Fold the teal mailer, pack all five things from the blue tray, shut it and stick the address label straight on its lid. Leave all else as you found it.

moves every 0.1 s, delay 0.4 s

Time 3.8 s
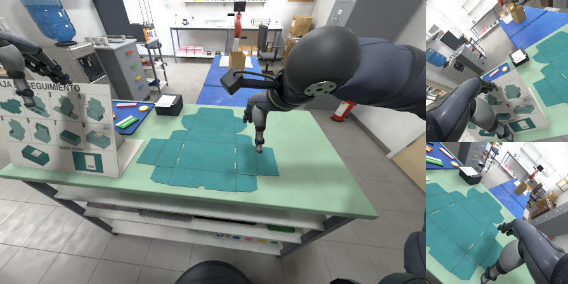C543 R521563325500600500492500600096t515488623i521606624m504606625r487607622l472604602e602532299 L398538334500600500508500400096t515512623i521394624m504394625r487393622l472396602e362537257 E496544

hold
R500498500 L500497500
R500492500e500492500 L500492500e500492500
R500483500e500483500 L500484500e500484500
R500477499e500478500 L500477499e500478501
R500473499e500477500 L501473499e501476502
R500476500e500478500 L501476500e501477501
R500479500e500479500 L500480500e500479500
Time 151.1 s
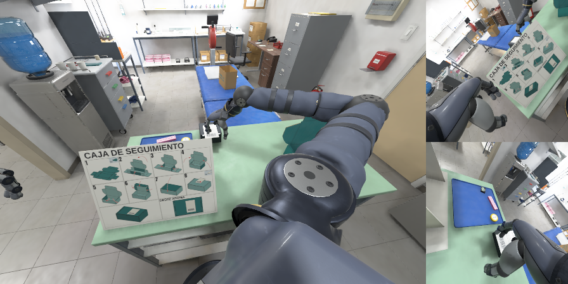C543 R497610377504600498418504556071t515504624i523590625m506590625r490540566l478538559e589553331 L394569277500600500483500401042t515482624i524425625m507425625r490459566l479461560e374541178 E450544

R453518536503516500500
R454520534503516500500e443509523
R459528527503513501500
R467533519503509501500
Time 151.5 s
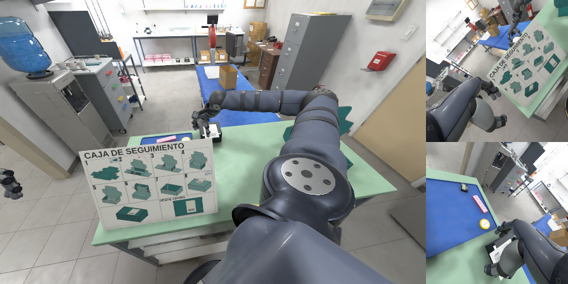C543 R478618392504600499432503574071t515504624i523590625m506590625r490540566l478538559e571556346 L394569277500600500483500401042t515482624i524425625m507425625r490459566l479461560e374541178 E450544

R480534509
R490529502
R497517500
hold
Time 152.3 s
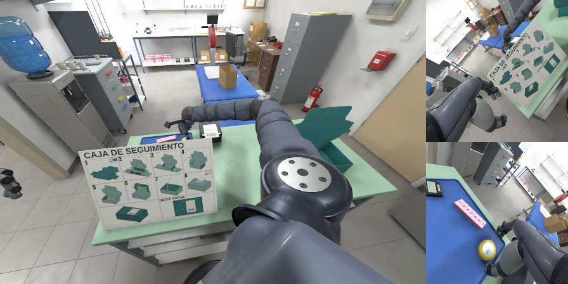C543 R455639407503600502451500587071t515504624i523590625m506590625r490540566l478538559e538566357 L394569277500600500483500401042t515482624i524425625m507425625r490459566l479461560e374541178 E450544

R500515498i500495500m500495500
R500514499t500505500i500495500m500495500
R500510500t500505500i500495500m500495500
R500506500i500495500m500495500
R500503500t500504500i500495500m500495500
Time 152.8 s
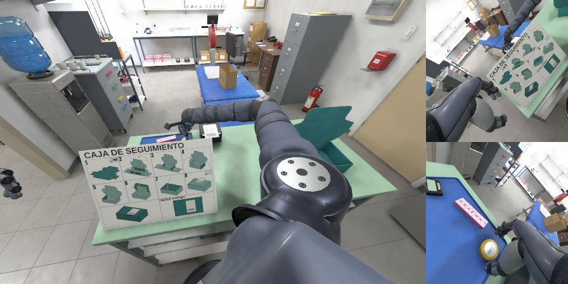C543 R455641406503600502452500588064t515507624i523586625m506586625r490540566l478538559e538568357 L394569277500600500483500401042t515482624i524425625m507425625r490459566l479461560e374541178 E450544

Rt500504500i500495500m500495500
R500500500t500504500i500495500m500495500
Rt500502500i500499500m500499500
Rt500511499i500496500m500496499r500500498l500501499
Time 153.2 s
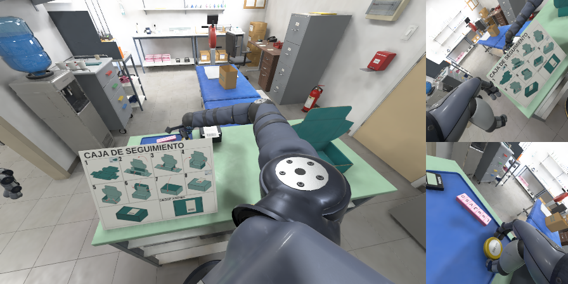C543 R455646406503600502452500588052t515513624i523580625m506580625r490540566l478538559e537569357 L394569277500600500483500401042t515482624i524425625m507425625r490459566l479461560e374541178 E450544

R500498500t501519497i499493499m500493498r500500497l501501497
R501487500t501521496i499491498m500491497
R502473500t501521496i499488498m500488497r500500497l501501497
R507459499r500500497e513482501
R515451497499498500500l500500498e522479499
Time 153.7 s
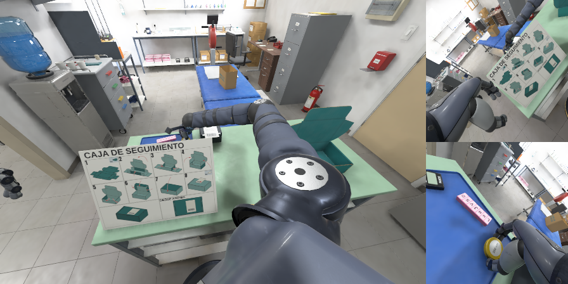C543 R455646406503600502452500588047t515515624i524577626m506577626r490540565l478539559e536570357 L394569277500600500483500401042t515482624i524425625m507425625r490459566l479461560e374541178 E450544

R528457486499493499500r500500497l500500498e537481494
R538467475498489499500e551483487
R544475469497487500500t502521496r500501497l500501498
R546479466497485500500
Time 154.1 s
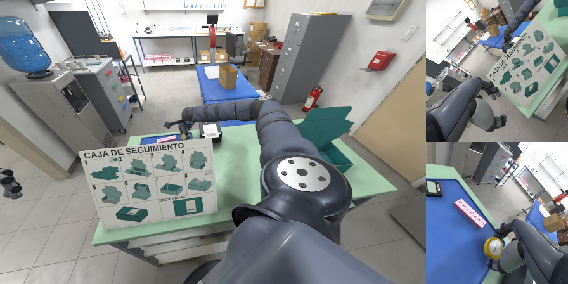C543 R456636406503600502452500588045t515516624i524576625m506576625r490540561l479540555e540565357 L394569277500600500483500401042t515482624i524425625m507425625r490459566l479461560e375541178 E450544

R546482464498484500500
R545482464497485500500r499501499l500501499
R544483466497486499500
R540484469497486500500
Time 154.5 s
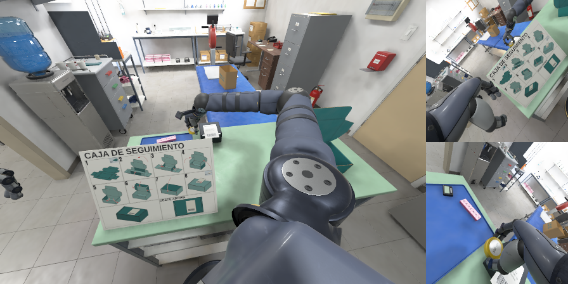C543 R471620397504600501440502580045t515516624i524576625m506576625r491541558l479540553e560558352 L394569277500600500483500401042t515482624i524425625m507425625r490459566l479461560e374541178 E450544

R533487475498489500500r500501499e530498470
R524490482498492500500
R513495490498495500500
hold
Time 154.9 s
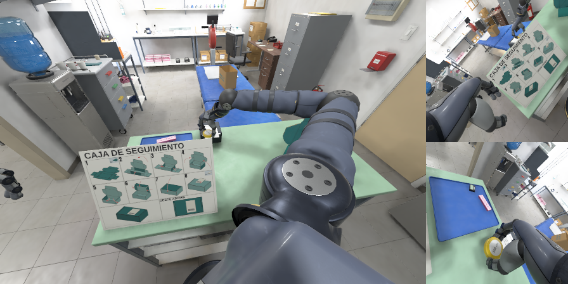C543 R491612382504600499424504564045t516516624i524576625m506576625r490542557l478542551e582554338 L394569277500600500483500401042t515482624i524425625m507425625r490459566l479461560e374541178 E450544

hold
hold
hold
hold
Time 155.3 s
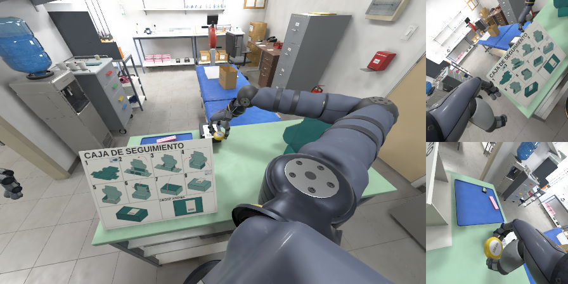C543 R502608373504600497416505554045t516516624i524576625m506576625r490542556l478542551e592553327 L394569277500600500483500401042t515482624i524425625m507425625r490459566l479461560e374541178 E450544

B500500497
B500500489
B500500476
R501500500 L501500501 B500500463
